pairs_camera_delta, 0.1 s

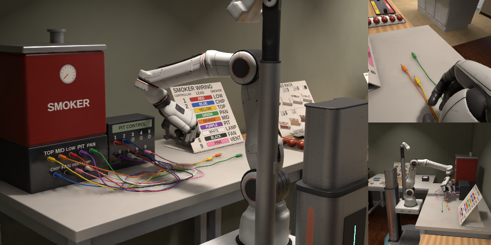R -18 74 1950, -12 79 60, 99 16 -1, 6, tips 24 47 155, 25 87 157, 9 62 105, -14 57 94, -30 56 84. Base. Camera 522, 0 -98 -18

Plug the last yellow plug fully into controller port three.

position x=+40 y=+9 z=+37 rotation rx=-0.1 ry=+13.5 rz=-0.3 grip=-1 thumb thumb_x=+0 thumb_y=-1 thumb_z=+0 index index_x=+0 index_y=+0 index_z=+0 middle middle_x=+0 middle_y=+0 middle_z=+0 ring ring_x=+0 ring_y=+0 ring_z=-1 little little_x=+0 little_y=+0 little_z=+0 | base forward=+0 left=+0 turn_left=+0.0
